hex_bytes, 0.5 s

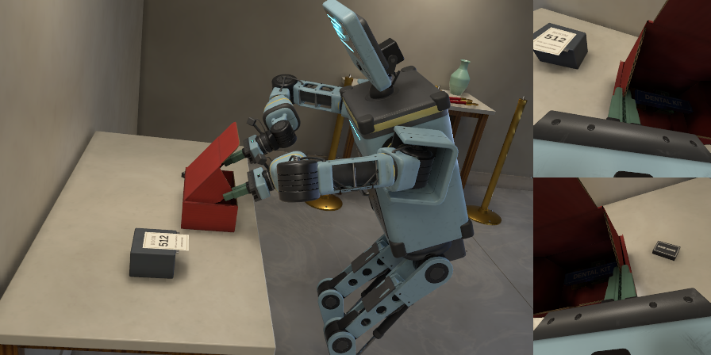R -28 697 1621, -82 57 -7, -8 1 100, 2. L -10 708 1399, -87 48 -9, -11 -2 99, 2. Base. Camera 1627, 6 41 91, 99 -15 0

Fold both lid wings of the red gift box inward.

7BA7E46AB83F7F17BC57B800800800800800800FFF800800800
